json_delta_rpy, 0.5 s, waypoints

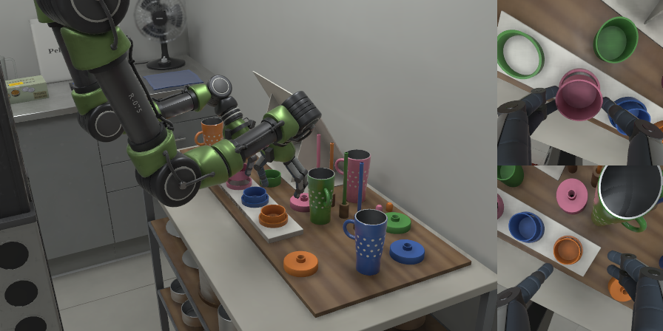R 518 -37 1044, 14 10 -98, 57 -82 0, 80, tips 0 -49 145, 12 48 147, -12 48 147. L 509 229 984, 0 0 -100, 42 -91 0, 58, tips 0 37 145, 12 -38 147, -12 -37 146. Base. Camera -38 -1155 1698, 35 83 -43, 91 -40 -4

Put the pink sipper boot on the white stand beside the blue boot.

{"right": {"position": {"x": 0.2, "y": 0.0, "z": 0.0}, "grip": 0.64, "thumb": {"thumb_x": 0.0, "thumb_y": 0.3, "thumb_z": 0.0}, "index": {"index_x": 0.0, "index_y": 0.3, "index_z": 0.0}, "middle": {"middle_x": 0.0, "middle_y": 0.1, "middle_z": -0.1}}, "left": {"position": {"x": 0.2, "y": 1.1, "z": -17.5}, "grip": 0.34, "thumb": {"thumb_x": 0.0, "thumb_y": -10.9, "thumb_z": -1.6}, "index": {"index_x": 0.0, "index_y": 9.7, "index_z": -1.0}, "middle": {"middle_x": 0.0, "middle_y": 9.6, "middle_z": -1.0}}, "base": {"forward": 0.0, "left": 0.1, "turn_left": 0.0}}
